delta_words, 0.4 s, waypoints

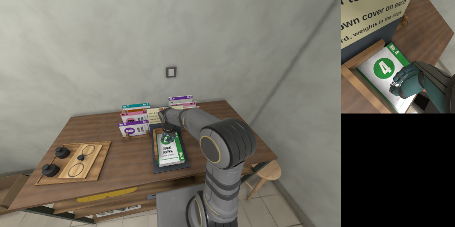R -34 570 395, -55 83 -10, 81 56 17, 16, tips 13 27 104, 18 54 106, 4 56 106. Base. Camera 695, 0 67 74, 100 0 0

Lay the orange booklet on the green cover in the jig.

R right 86 up 37 away 73 tipaway 14 ccw 21 tipright 7 close 3t500500500i500499500m500496499 B500500500
